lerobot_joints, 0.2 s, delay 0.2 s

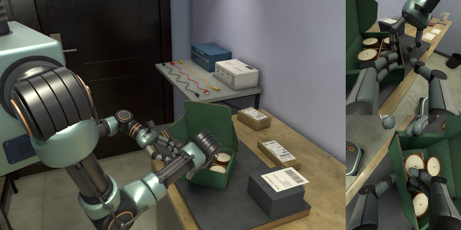R joints 8 -5 95 26 -86 -21, 521 -89 115, 27 51 -82, 86 26 44, 24, tips 0 -21 145, 12 20 147, -12 21 147. L joints 1 -6 90 63 -74 6, 484 -7 147, 28 -89 -35, -96 -30 0, 24, tips 0 21 146, 12 -20 147, -12 -20 147. Torso joints 920. Base. Camera -39 -684 772, 55 69 -47, 77 -64 -3
{"right_j1.pos": 7.9, "right_j2.pos": -5.2, "right_j3.pos": 95.2, "right_j4.pos": 25.8, "right_j5.pos": -85.9, "right_j6.pos": -20.8, "right_grip.pos": 19, "right_thumb_x.pos": 0.0, "right_thumb_y.pos": -21.0, "right_thumb_z.pos": 145.2, "right_index_x.pos": 11.5, "right_index_y.pos": 20.1, "right_index_z.pos": 146.8, "right_middle_x.pos": -11.5, "right_middle_y.pos": 20.8, "right_middle_z.pos": 146.8, "left_j1.pos": 0.5, "left_j2.pos": -5.7, "left_j3.pos": 89.8, "left_j4.pos": 62.7, "left_j5.pos": -74.1, "left_j6.pos": 6.5, "left_grip.pos": 19, "left_thumb_x.pos": 0.0, "left_thumb_y.pos": 21.0, "left_thumb_z.pos": 146.0, "left_index_x.pos": 11.5, "left_index_y.pos": -20.0, "left_index_z.pos": 146.8, "left_middle_x.pos": -11.5, "left_middle_y.pos": -19.6, "left_middle_z.pos": 146.6, "t1.pos": 920.5, "forward.pos": 0.0, "left.pos": 0.0, "turn_left.pos": 0.0}

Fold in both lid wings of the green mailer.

{"right_j1.pos": 8.3, "right_j2.pos": -6.0, "right_j3.pos": 94.4, "right_j4.pos": 24.9, "right_j5.pos": -86.0, "right_j6.pos": -20.8, "right_grip.pos": 19, "right_thumb_x.pos": 0.0, "right_thumb_y.pos": -20.2, "right_thumb_z.pos": 145.7, "right_index_x.pos": 11.5, "right_index_y.pos": 20.2, "right_index_z.pos": 146.8, "right_middle_x.pos": -11.5, "right_middle_y.pos": 18.8, "right_middle_z.pos": 146.8, "left_j1.pos": 0.6, "left_j2.pos": -5.7, "left_j3.pos": 89.4, "left_j4.pos": 62.5, "left_j5.pos": -74.1, "left_j6.pos": 6.7, "left_grip.pos": 19, "left_thumb_x.pos": 0.0, "left_thumb_y.pos": 21.0, "left_thumb_z.pos": 146.0, "left_index_x.pos": 11.5, "left_index_y.pos": -19.7, "left_index_z.pos": 146.7, "left_middle_x.pos": -11.5, "left_middle_y.pos": -20.6, "left_middle_z.pos": 147.3, "t1.pos": 920.1, "forward.pos": -0.2, "left.pos": 0.1, "turn_left.pos": 0.0}
